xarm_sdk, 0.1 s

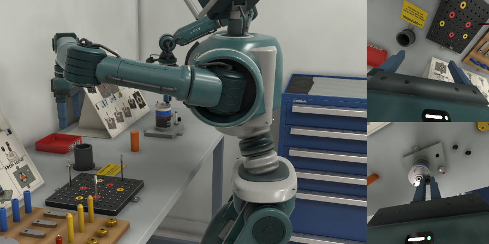R 273 -472 134, 0 0 -100, -30 -96 0, 12. L 483 21 187, 0 0 -100, 0 100 0, 110. Base. Camera 28 1324 570, 10 -95 -28, -99 -10 1
right.set_servo_cartesian([272.6, -471.7, 134.2, -180.0, 0.1, -17.2])
right.set_gripper_position(96)
left.set_servo_cartesian([483.3, 20.9, 187.4, 180.0, 0.0, -179.9])
left.set_gripper_position(850)
base.move(0.0, 0.0, 0.0)

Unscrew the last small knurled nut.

right.set_servo_cartesian([271.6, -471.2, 135.1, -180.0, 0.1, 9.3])
right.set_gripper_position(0)
left.set_servo_cartesian([483.0, 21.2, 187.6, 180.0, 0.0, -179.9])
